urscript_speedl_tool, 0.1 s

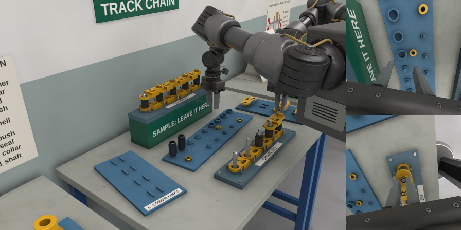R 423 534 1181, 1 100 1, 76 0 -65, 13. L 152 540 1266, 0 100 0, 50 0 -87, 44. Base. Camera 667, -2 42 91, 100 4 0

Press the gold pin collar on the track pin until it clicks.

speedl(in_tool([0.000, 0.000, 0.037, 0.00, 0.00, 0.00]), a=5) # right
rq_move(224) # right
speedl(in_tool([0.000, 0.000, 0.000, 0.00, 0.00, 0.00]), a=5) # left
rq_move(152) # left
set_base([0.000, 0.000, 0.00])
